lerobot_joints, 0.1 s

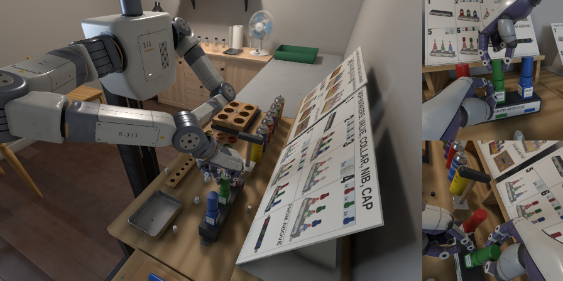R joints 102 64 -118 110 90 -35 -2, 521 -239 146, 0 -1 -100, 69 73 -1, 21, tips 13 28 124, 24 63 125, 5 65 125, -10 42 57, -22 41 51. L joints 43 3 -91 97 -22 -72 118, 452 -213 71, 34 -58 -74, -93 -12 -34, 0, tips 33 -78 95, 28 -108 123, 5 -40 64, -9 -38 59, -22 -37 55. Torso joints 779. Base. Camera 684 -635 601, -37 71 -60, 89 46 -1
{"right_j1.pos": 101.7, "right_j2.pos": 64.1, "right_j3.pos": -118.4, "right_j4.pos": 110.1, "right_j5.pos": 89.8, "right_j6.pos": -35.0, "right_j7.pos": -2.4, "right_grip.pos": 21, "right_thumb_x.pos": 12.8, "right_thumb_y.pos": 28.3, "right_thumb_z.pos": 123.7, "right_index_x.pos": 24.0, "right_index_y.pos": 63.1, "right_index_z.pos": 124.9, "right_middle_x.pos": 5.3, "right_middle_y.pos": 64.8, "right_middle_z.pos": 124.9, "right_ring_x.pos": -10.2, "right_ring_y.pos": 42.1, "right_ring_z.pos": 56.6, "right_little_x.pos": -21.7, "right_little_y.pos": 41.5, "right_little_z.pos": 51.2, "left_j1.pos": 42.9, "left_j2.pos": 2.5, "left_j3.pos": -91.3, "left_j4.pos": 97.5, "left_j5.pos": -22.3, "left_j6.pos": -71.8, "left_j7.pos": 118.1, "left_grip.pos": 0, "left_thumb_x.pos": 33.0, "left_thumb_y.pos": -78.0, "left_thumb_z.pos": 94.6, "left_index_x.pos": 28.5, "left_index_y.pos": -108.2, "left_index_z.pos": 122.9, "left_middle_x.pos": 5.3, "left_middle_y.pos": -40.5, "left_middle_z.pos": 64.3, "left_ring_x.pos": -9.5, "left_ring_y.pos": -37.8, "left_ring_z.pos": 58.7, "left_little_x.pos": -21.8, "left_little_y.pos": -37.2, "left_little_z.pos": 54.7, "t1.pos": 778.9, "forward.pos": 0.0, "left.pos": 0.0, "turn_left.pos": 0.0}

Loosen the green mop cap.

{"right_j1.pos": 98.9, "right_j2.pos": 62.3, "right_j3.pos": -115.2, "right_j4.pos": 103.1, "right_j5.pos": 112.7, "right_j6.pos": -40.3, "right_j7.pos": -37.2, "right_grip.pos": 5, "right_thumb_x.pos": 14.8, "right_thumb_y.pos": 41.3, "right_thumb_z.pos": 120.3, "right_index_x.pos": 22.9, "right_index_y.pos": 55.5, "right_index_z.pos": 122.9, "right_middle_x.pos": 5.4, "right_middle_y.pos": 56.4, "right_middle_z.pos": 121.7, "right_ring_x.pos": -10.4, "right_ring_y.pos": 42.0, "right_ring_z.pos": 56.6, "right_little_x.pos": -21.1, "right_little_y.pos": 40.6, "right_little_z.pos": 51.9, "left_j1.pos": 43.2, "left_j2.pos": 3.0, "left_j3.pos": -91.1, "left_j4.pos": 97.7, "left_j5.pos": -21.1, "left_j6.pos": -71.3, "left_j7.pos": 117.4, "left_grip.pos": 0, "left_thumb_x.pos": 33.1, "left_thumb_y.pos": -78.1, "left_thumb_z.pos": 94.6, "left_index_x.pos": 30.5, "left_index_y.pos": -113.2, "left_index_z.pos": 120.9, "left_middle_x.pos": 5.4, "left_middle_y.pos": -40.5, "left_middle_z.pos": 64.2, "left_ring_x.pos": -9.6, "left_ring_y.pos": -37.5, "left_ring_z.pos": 58.2, "left_little_x.pos": -21.9, "left_little_y.pos": -37.1, "left_little_z.pos": 54.5, "t1.pos": 779.8, "forward.pos": 0.0, "left.pos": 0.0, "turn_left.pos": 0.0}
